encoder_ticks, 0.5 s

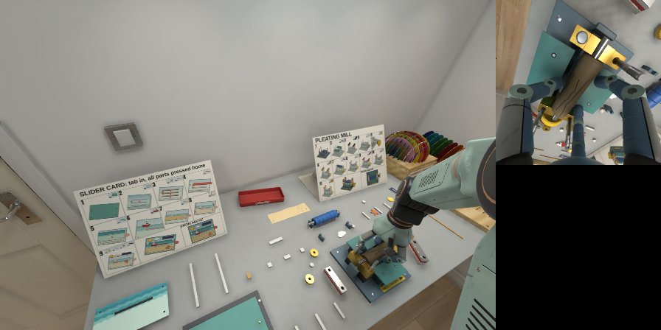R joints 35 17 114 9 41 -58, 342 -245 84, 0 0 -100, 95 30 0, 56, tips 0 -36 147, 31 18 147, -31 18 147. Torso joints 227. Base. Camera 62 201 668, 79 -8 -60, -10 -100 0
2441,2243,3344,2145,2515,1387,56,0,-36,147,31,18,147,-31,18,147,227,0,0,2048

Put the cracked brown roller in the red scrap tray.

2441,2242,3345,2146,2515,1386,47,0,-32,149,26,16,147,-27,16,148,227,0,0,2048
